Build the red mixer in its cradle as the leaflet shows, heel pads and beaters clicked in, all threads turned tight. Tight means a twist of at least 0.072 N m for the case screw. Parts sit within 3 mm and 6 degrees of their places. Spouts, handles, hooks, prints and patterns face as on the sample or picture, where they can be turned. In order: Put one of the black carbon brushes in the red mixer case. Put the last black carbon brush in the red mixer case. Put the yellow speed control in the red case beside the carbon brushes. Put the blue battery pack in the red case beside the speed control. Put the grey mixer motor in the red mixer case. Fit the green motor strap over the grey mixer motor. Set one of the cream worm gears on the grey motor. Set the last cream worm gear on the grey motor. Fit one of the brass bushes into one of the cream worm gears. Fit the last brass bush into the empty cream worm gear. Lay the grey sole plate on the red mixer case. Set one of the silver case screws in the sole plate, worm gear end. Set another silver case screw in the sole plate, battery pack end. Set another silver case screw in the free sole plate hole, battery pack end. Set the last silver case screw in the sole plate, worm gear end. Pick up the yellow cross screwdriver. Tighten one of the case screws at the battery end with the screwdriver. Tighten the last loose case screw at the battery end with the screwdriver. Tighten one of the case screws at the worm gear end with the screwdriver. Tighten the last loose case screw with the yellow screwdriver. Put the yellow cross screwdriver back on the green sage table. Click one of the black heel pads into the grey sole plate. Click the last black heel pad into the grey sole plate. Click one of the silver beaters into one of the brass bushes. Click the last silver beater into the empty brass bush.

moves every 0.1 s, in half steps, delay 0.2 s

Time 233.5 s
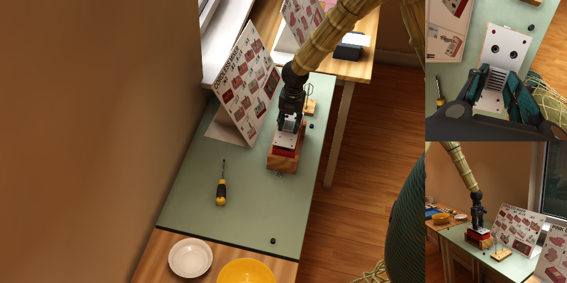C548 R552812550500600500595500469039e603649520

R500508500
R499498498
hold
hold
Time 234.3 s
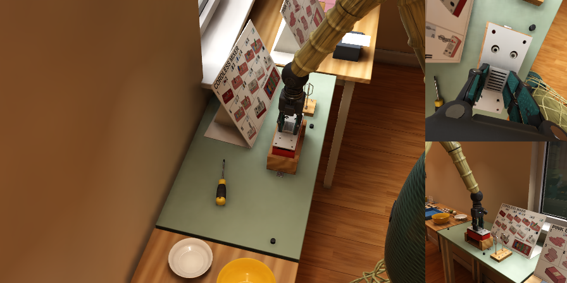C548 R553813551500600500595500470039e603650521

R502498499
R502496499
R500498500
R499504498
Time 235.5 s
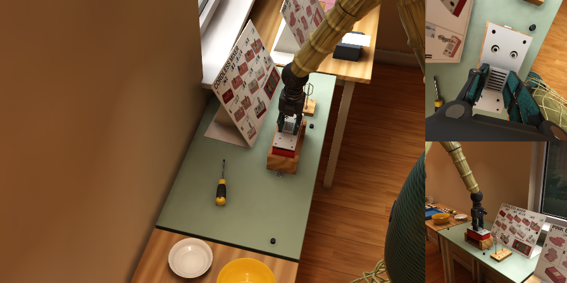C548 R553813551500600500595500470039e602650521

hold
R503496501
hold
R500502500
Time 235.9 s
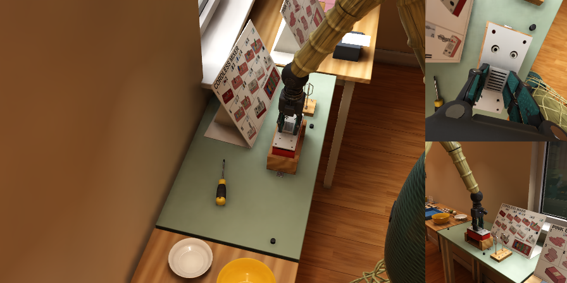C548 R553813550500600500595500470039e602650521

R500508500
R500500500
hold
hold
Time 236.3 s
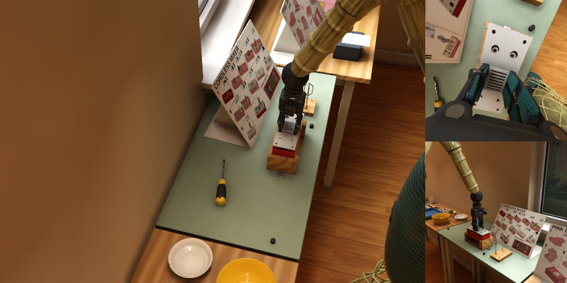C548 R553813551500600501595500469039e602650520

R500500500
hold
hold
hold
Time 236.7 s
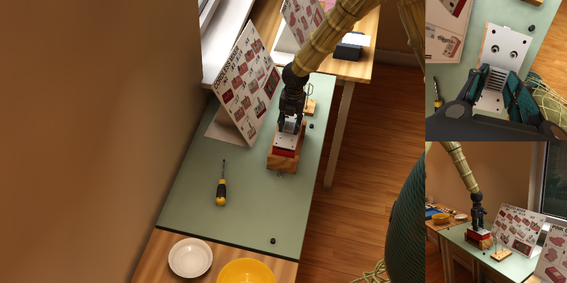C548 R553813551500600500595500470039e603650521

hold
R497498499
R497496497
R497498497
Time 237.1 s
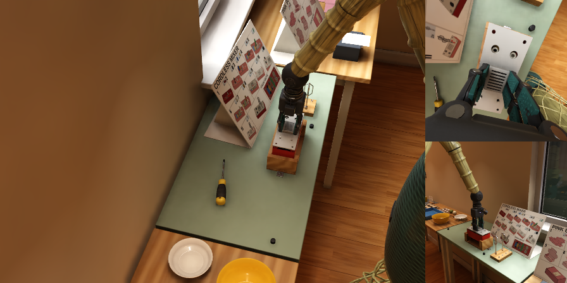C548 R553813551500600500595500470039e602650521

R499504498
R499508498
R500508500
R500498500
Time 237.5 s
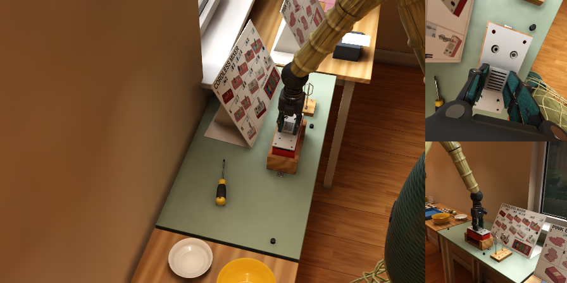C548 R552813550500600500595500470039e602650521

R500498500
hold
hold
hold
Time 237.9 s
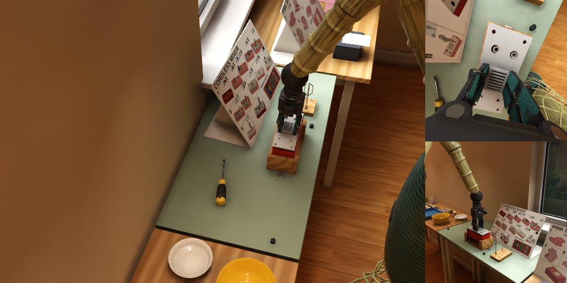C548 R552813550500600500595500470039e602650520

hold
hold
R502498499
R503496497
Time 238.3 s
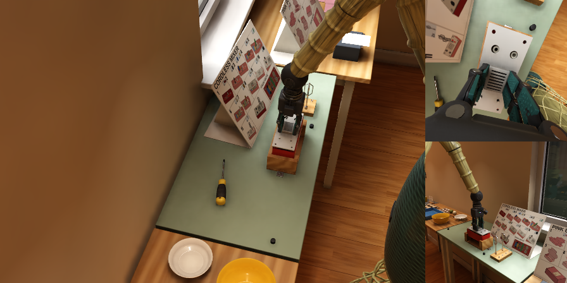C548 R552813550500600500595500470039e602650520

R504500499
R502504499
R500508500
R499510498
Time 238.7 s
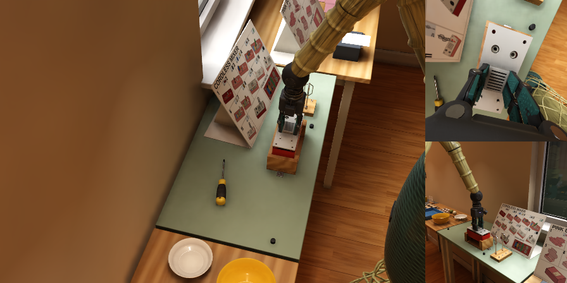C548 R553813550500600500595500470039e602650521

R500500500500500500500
R500498500
hold
hold
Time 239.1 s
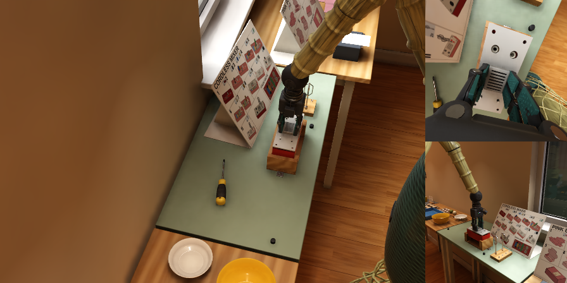C548 R553814550501600502595500470039e601650519

hold
hold
hold
R498498501
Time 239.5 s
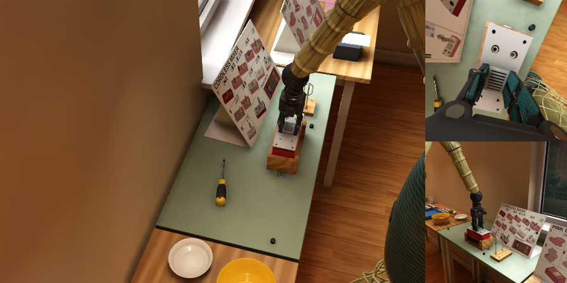C548 R553813550500600501595500470039e602650520

R496496501
R497498503
R499504503
R500510500
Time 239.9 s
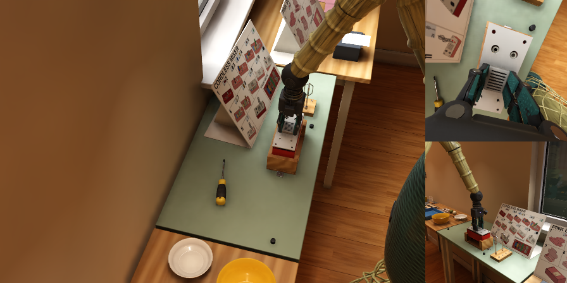C548 R552813550500600501595500470039e602650520

R500500500
R500498500
hold
hold
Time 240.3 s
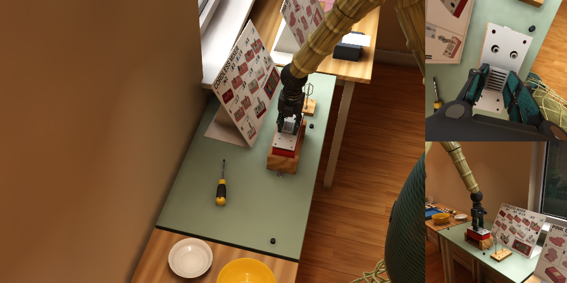C548 R552813551501600502595500470039e601650519

hold
R499500498
hold
R501498496498500501500
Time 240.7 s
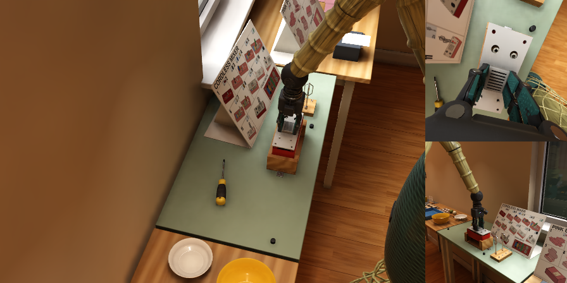C548 R552813551500600501595500470039e602650520

R500496494
R501498496
R501504497
R499510498
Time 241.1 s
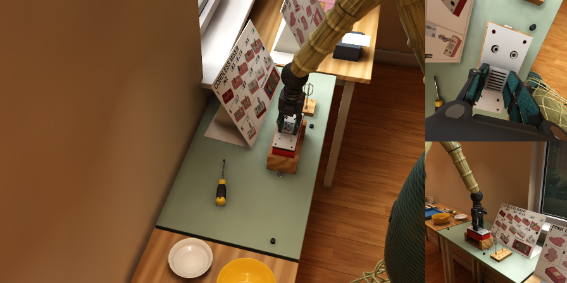C548 R552813550500600500595500470039e602650520

R499512498
R500512500
R500510500
R500498500
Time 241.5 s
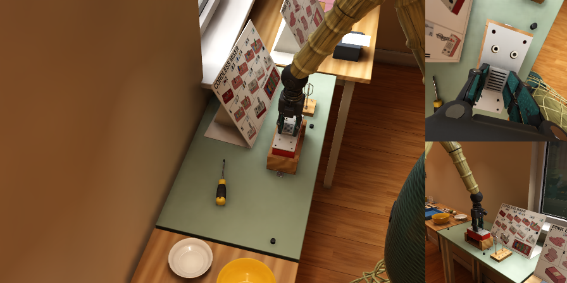C548 R552815550500600500595500470039e601651521

hold
hold
hold
hold
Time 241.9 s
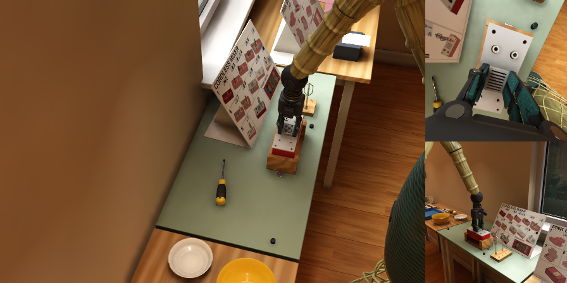C548 R552815550500600500595500470039e601651521

hold
hold
R502498499
hold
R502500499
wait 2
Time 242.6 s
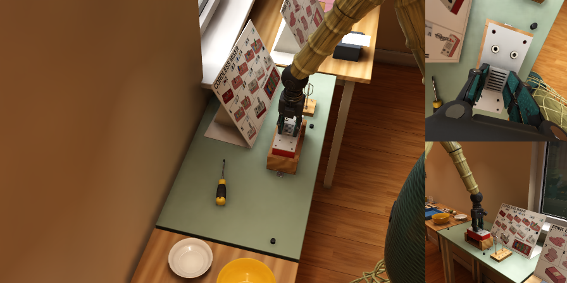C548 R553815550500600500595500470039e601651521

hold
R500500500502500499510
R500500500502500499508
hold
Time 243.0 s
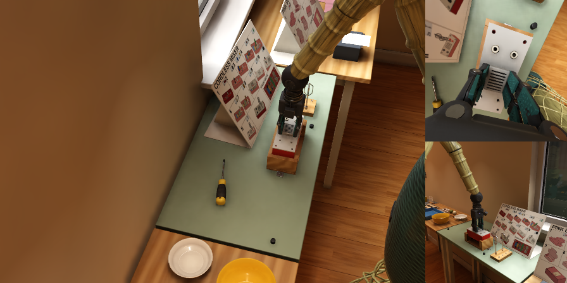C548 R553815550500600500595500470039e601651521

hold
R500488500
R499470498
R501454508500496500500
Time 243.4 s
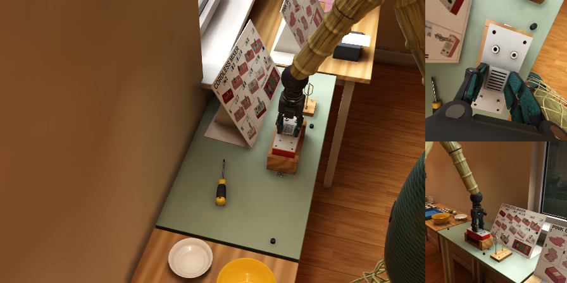C548 R553815550500600501595500470047e601651520

R504442526500490500500
R507446553498484501497
R509456579500476500500
R510468596499468498500
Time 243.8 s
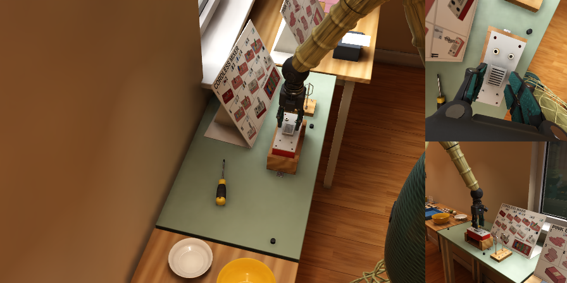C548 R553807552500600501596500473047e607647519

R510478602499466498500e551514578
R510486602500466500500e548522581
R513492603502466499500e542526577
R513498603502468499500e538530576
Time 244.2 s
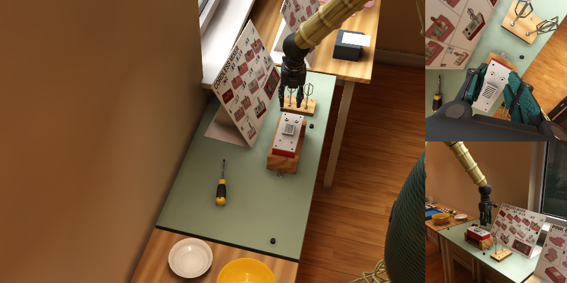C548 R555799572500600500600500494044e619647532

R510502602502468499500e533536575
R510506602502466499500e531540574
R511512604502466499500e528546573
R509524598502468499500e522552573
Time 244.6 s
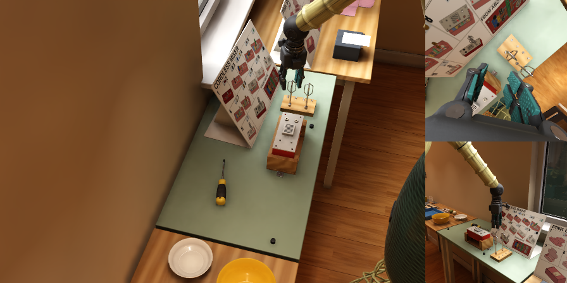C548 R557798594500600500598500519044e628654550

R509542590502470499500
R507558565502478499500
R503572528
R499574503
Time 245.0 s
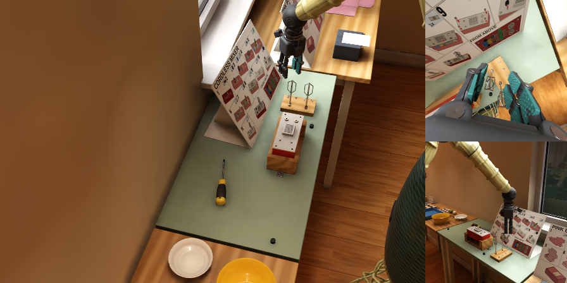C548 R559803616500600500591500542044e633665566

R496572495
R499562496
R500550500500498500500e485528520
R500532500
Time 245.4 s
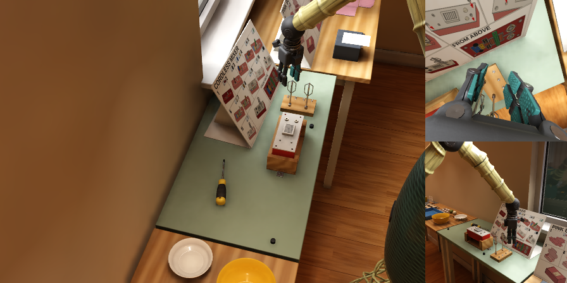C548 R559819620501600500589499546044e627674572

hold
hold
hold
hold
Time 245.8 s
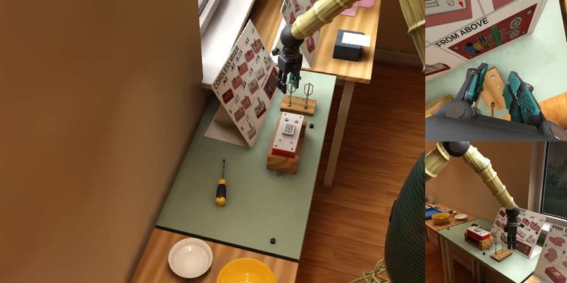C548 R559827620501600500588499547044e625678575

hold
R497516499501500502478
R496530499
R496538501
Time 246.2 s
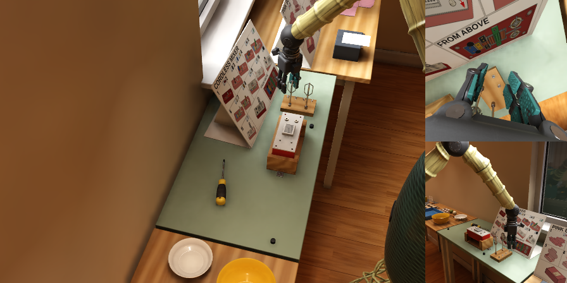C548 R559827620501600500588499547044e625678575

R498538501
R499530498
R499518498
R499508498
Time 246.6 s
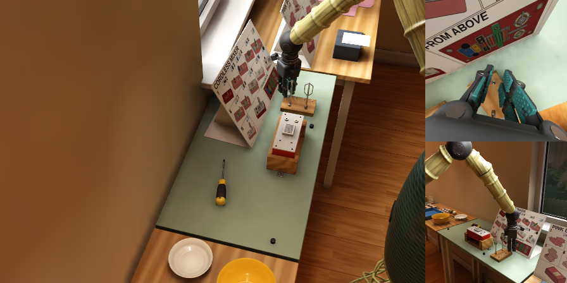C548 R558834620500600500589500547022e622683577

hold
hold
R499498498500500500478
hold
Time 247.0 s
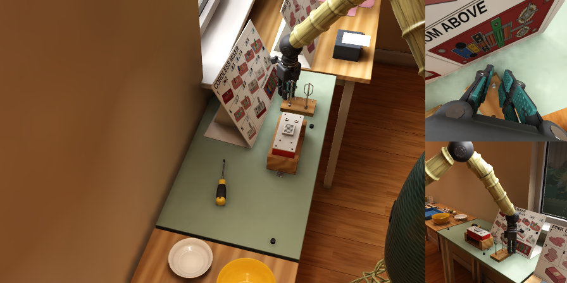C548 R558837620500600500589500547022e620684578

hold
hold
R500496500
R500480500
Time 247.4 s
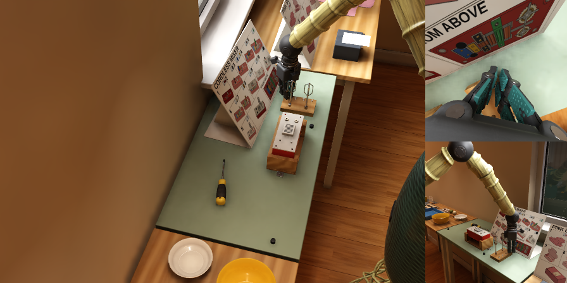C548 R558837620500600500589500547008e620684578

R499460498
R496436493e523466482
R490420489e525458475
R480408483e520452466
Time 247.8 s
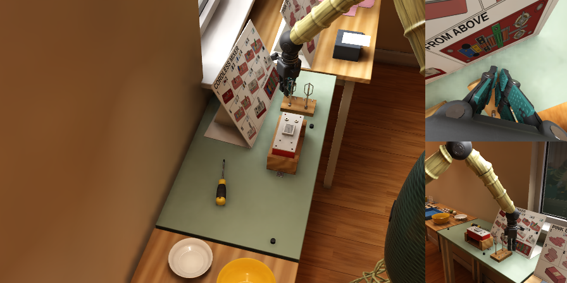C548 R558831620499600500589500546008e622682577

R471404476e515452461
R463408466e507454458
R460414454e500456456
R459426440e495456453
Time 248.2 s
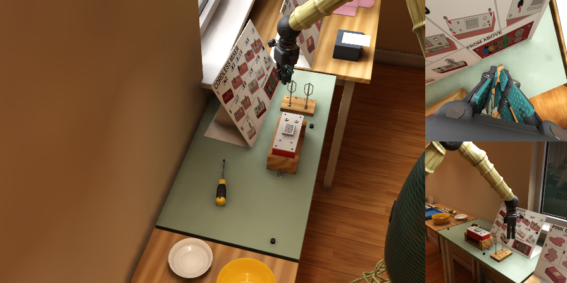C548 R554812616500600501588500547008e627672570

R462436428500502500500e494458449
R472450415e495458447
R484464406e497460446
R499482401e500462449
